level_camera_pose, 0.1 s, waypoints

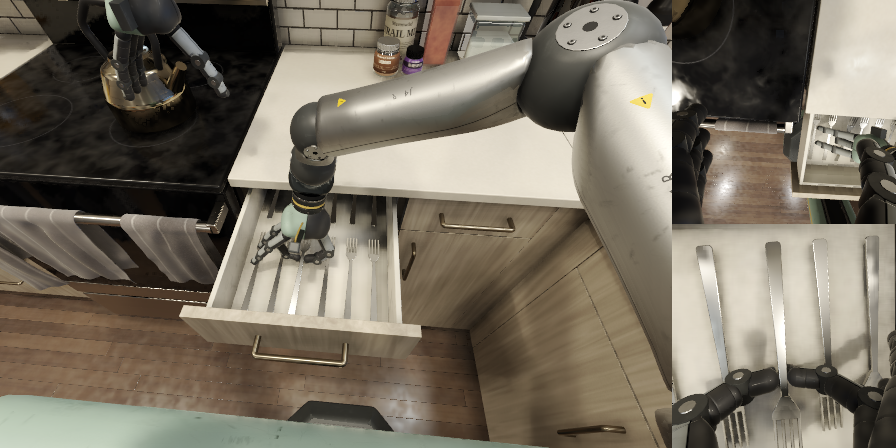R -72 548 324, -15 96 -22, -98 -13 12, 6, tips 0 -13 129, 23 91 138, 0 11 131, -23 90 138. L -266 259 488, 0 100 0, 100 0 -9, 126, tips 0 76 145, 23 -74 147, 0 -74 147, -23 -74 147. Camera 572, 0 79 61, 100 0 0
R482637331485596478402487512006t500500500i500500500m500500500r500500500 L434565372500600500600500491126t500500500i500500500m500500500r500500500

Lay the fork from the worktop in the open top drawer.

R482639331485596478402487512000t500503499i500501499m500496498
